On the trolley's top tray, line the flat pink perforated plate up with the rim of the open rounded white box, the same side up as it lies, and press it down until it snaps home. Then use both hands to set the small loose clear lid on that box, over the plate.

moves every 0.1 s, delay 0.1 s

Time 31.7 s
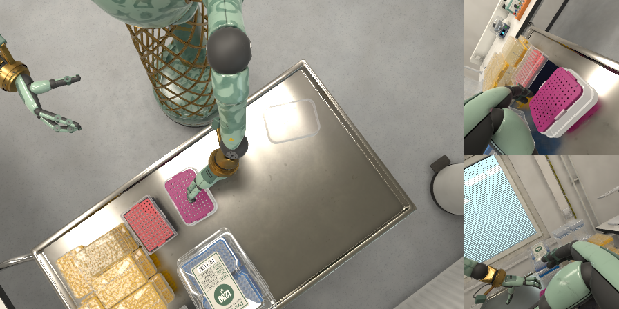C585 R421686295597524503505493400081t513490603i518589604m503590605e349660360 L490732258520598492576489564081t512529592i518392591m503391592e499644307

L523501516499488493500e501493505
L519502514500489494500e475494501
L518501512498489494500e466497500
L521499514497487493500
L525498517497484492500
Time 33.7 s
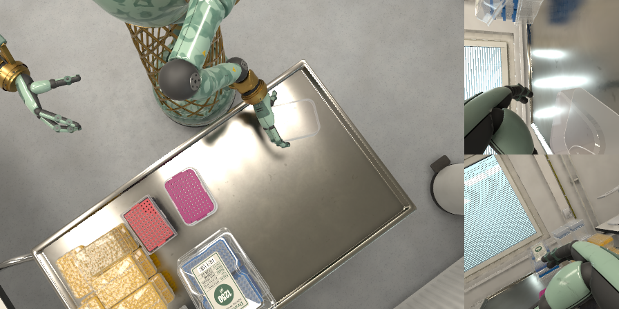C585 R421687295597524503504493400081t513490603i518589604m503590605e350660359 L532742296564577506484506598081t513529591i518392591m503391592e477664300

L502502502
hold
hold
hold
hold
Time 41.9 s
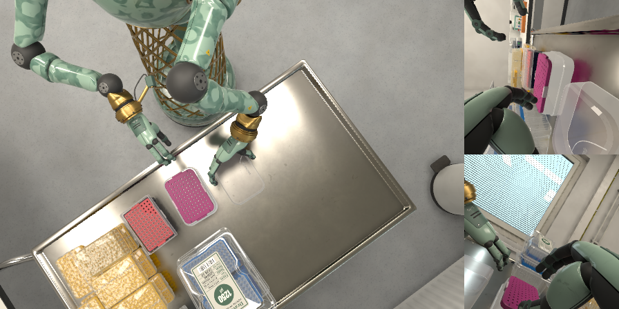C585 R462728275552574458525440424042t513512605i518567605m504567605e381714331 L500740264522581446584512553081t513520598i517402599m503403600e480664300

R507500507500499500500 L503498496507488511500t501500501
R508501507 L503498497507488512500
R508501507 L503498497507488512500t500500501
R509502508 L503498498507488511500t499500500
R510502509500499500500 L503497498507487511500
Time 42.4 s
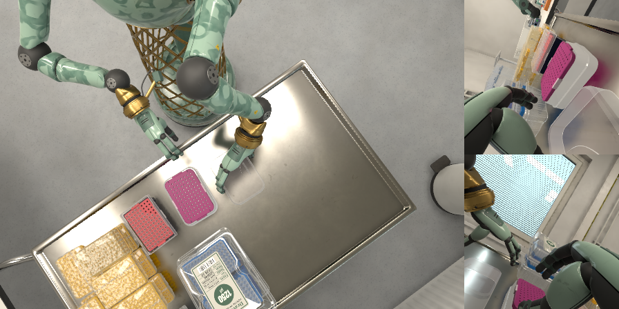C585 R466729278552574458525440424042t513512605i518567605m504567605e384716331 L502740262514592462566520573081t514520599i517402599m503402600e485659300

R511502508 L503497498507487511500
R511503506 L502498498507488511500
R512504505500499500500 L502498497507488512500
R512505505e512505501 L503498497507488512500
R512505503e512506502 L504498498507488511500
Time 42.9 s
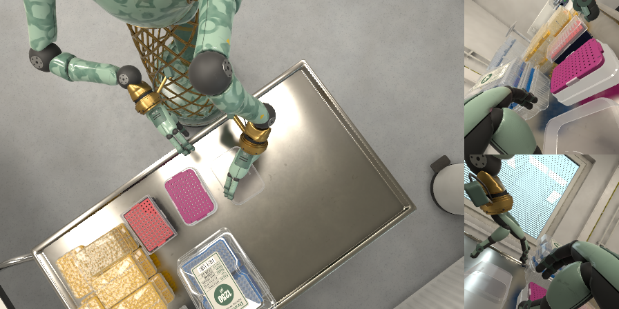C585 R473731281553575459526440425042t513512605i518567605m504567605e389718331 L503739260500598478541520589081t513520598i517402599m503402600e491654301

R511505502 L503498498508488511500
R510505502500499499500 L503498498507488511500
R509505501 L503498498507488511500
R509505500 L503498498507488512500
R508506499 L503498498507488512500
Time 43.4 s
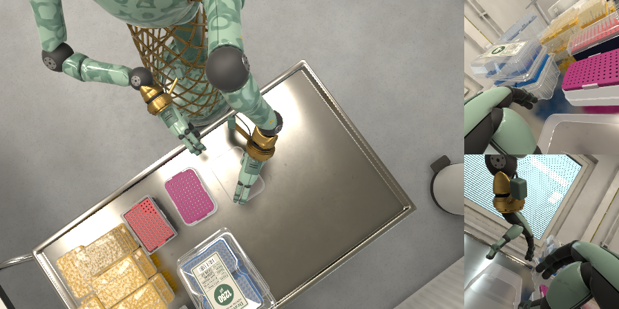C585 R480734281554574460527440425042t513512605i518567605m504567605e396720332 L505738258480598491513512598081t513520598i517402599m503402600e499652302

R508505498 L504499498507488511500
R507505498 L504499498507488511500
R506504498 L503498498507488511500
R505504498 L503498499507488511500e508503500
R504504499 L503499499507487511500
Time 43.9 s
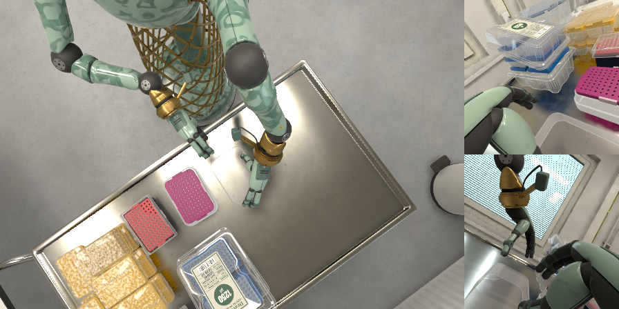C585 R484737279554574460527440425042t513512605i518567605m504567605e400721332 L507737257463593497491499600081t513520598i517402599m503402600e505651303

R504504499 L503499499507487511500
R504503498 L503499499507488512500
R503503498 L503499499507488511500
R503503499 L502501499507489510500
R502502499 L501505500506490509500
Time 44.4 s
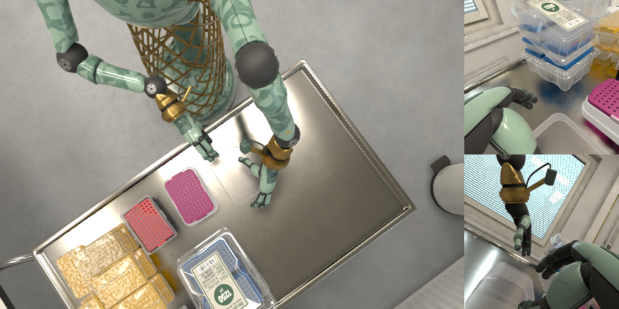C585 R487739278554574460527440425042t513512605i518567605m504567605e403721332 L509737255444583499470481594081t513520598i517402599m503402600e510652304

R501502499 L501510501504493507500
R501502499 L500515501502496504500
R501501500 L500513501
L499506502
L499501502
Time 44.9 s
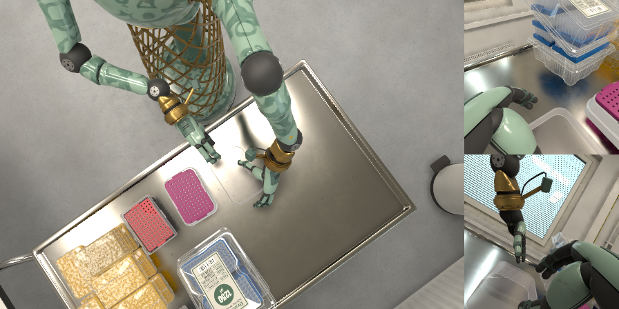C585 R488740277554574460527440425042t513512605i518567605m504567605e405721331 L509742255437578498464473589081t513520598i517402599m503402600e512658302

hold
hold
hold
hold
R499499502 L497499503
R498499503
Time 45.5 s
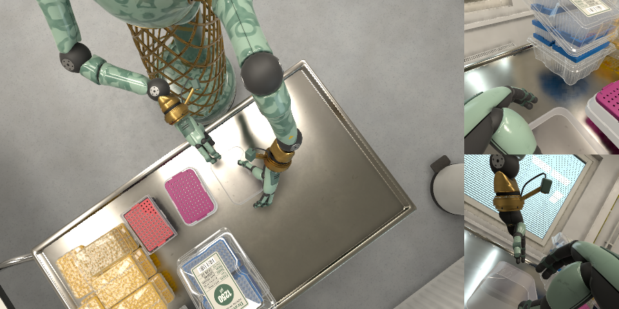C585 R488740277554574460527440425042t513512605i518567605m504567605e405721331 L509742255437578498464473589081t513520598i517402599m503402600e512658302

hold
L498499502
hold
hold
R502504500 L499503503
R505509497 L499508504
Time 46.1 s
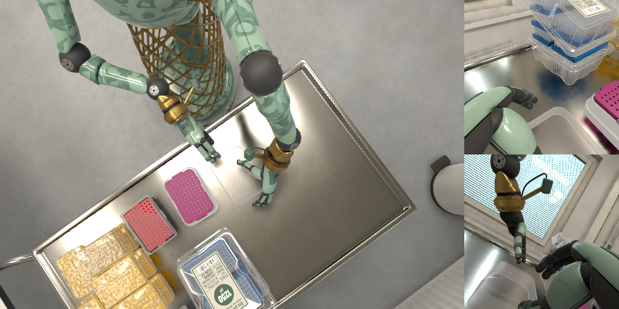C585 R487740277554574460527440425042t513512605i518567605m504567605e405721332 L509742255437578498464473589081t513520598i517402599m503402600e512658302

R507511496 L498512504
R507512496e516501503 L498512504
R507512495501500501500e517501504 L498510505
R507510495e517499502 L497508506500500501500
R505506495e515496500 L495505507
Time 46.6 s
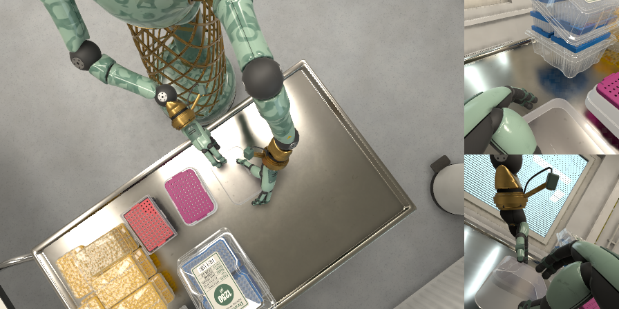C585 R492746274553575460527440424042t513512605i518567605m504567605e412722333 L508748256437578498464473589081t513520598i517402599m503402600e513662301

R504502496e512495499 L495501507
R502500498e508496498 L496500505
Re505497498
R499494500 L498495502
R499488500 L499488502i501501500
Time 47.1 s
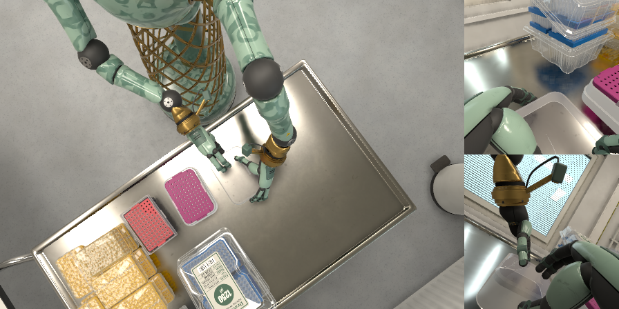C585 R494748272553575460527441424043t513511605i518567605m504567605e416720333 L507749258436577498464473589081t513520598i517401599m503400600e513662301

R499480501 L499481502i501502500
R498474502t500502500 L498475503
R497471501 L497471502
R496471500t500503500 L495470501m500502500
R490474497499500501500e492489488 L488476497500500502500i500501501
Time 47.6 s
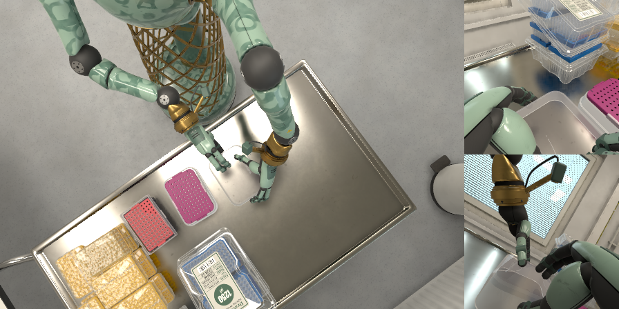C585 R494737271553575460527441424044t513510605i518567605m504567605e412716328 L507738258437577498464473589081t513520598i518402598m503401600e511653304

R482479492499501503500e487489489 L480483492500501504500
R475487488500501504500t500504500e483488489 L474490488500501504500
R471494486500501505500 L471497487500501505500i500502501
R470498486500502505500 L470501486500501505500
R471498486500502505500 L470501487500501505500
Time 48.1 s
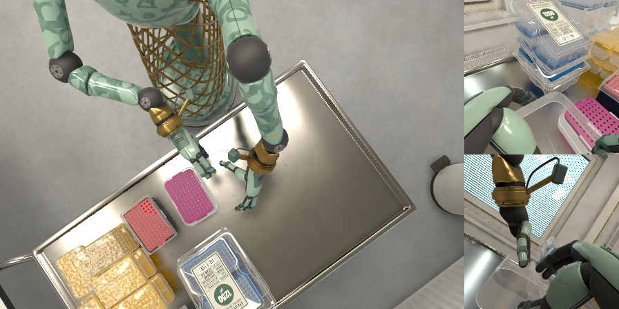C585 R483728266548578460530443424042t513512605i518567605m504567605e403710322 L496730252432573499467470590081t513520598i518401599m503401600e505649304

R473499487500501504500t500503499 L471501488500501505500m500502501
R474500489500501503500 L472502489500501504500
R477501491500501503500 L476503491500500503500
R482503492 L481504494
R489502495e496500501 L488503497i499502501
